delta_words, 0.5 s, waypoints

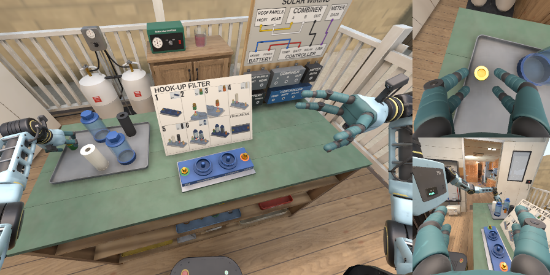R 252 251 268, -99 7 -12, -12 -6 99, 112, tips 19 -66 131, 19 66 131, -19 66 131, -19 -66 131. L -612 558 439, -21 87 45, 90 0 43, 42, tips 19 29 131, 19 -29 131, -19 -29 131, -19 29 131. Base. Camera 1486, 0 76 65, 100 0 0

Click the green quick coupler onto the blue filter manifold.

R right 0 tipaway 0t500500500r500500500 L down 15 near 1 tipaway 0 open 1t500500500i500500500m500500500r500500500 B500500500
